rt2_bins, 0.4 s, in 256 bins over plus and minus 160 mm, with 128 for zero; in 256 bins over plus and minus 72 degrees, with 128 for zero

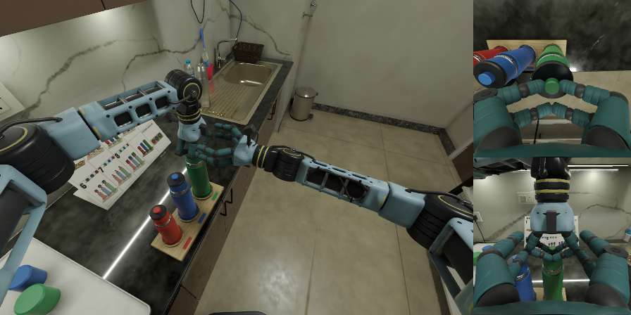R 538 59 1174, 42 91 0, 91 -42 0, 82, tips 19 -49 131, 19 49 131, -19 48 131, -19 -49 131. L 562 111 1104, 0 0 -100, 90 -44 0, 14, tips 19 15 109, 19 -16 109, -19 -7 108, -19 6 108. Base. Camera 134 -2 1545, 68 -2 -74, -3 -100 0

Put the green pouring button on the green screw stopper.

0 128 128 128 128 128 128 68 128 128 128 128 128 128 128 128 128 128 128 128 128 128 128 128 128 128 191 128 137 129 128 118 130 128 116 130 128 141 129 128 128 128
